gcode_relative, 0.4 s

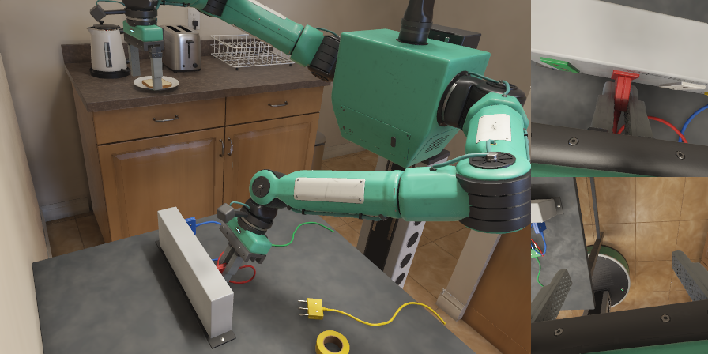R 640 -315 355, 0 0 -100, 0 -100 0, 110. L 675 80 57, 49 -6 -87, -13 -99 0, 11. Camera 1016 575 638, -57 -65 -50, -78 62 8

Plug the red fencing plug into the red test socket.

T1 G91 G1 X-0.3 Y0.1 Z0.2
T2 G91 G1 X1.3 Y-0.8 Z0.3 A0.0 B0.0 C0.0 S34.2
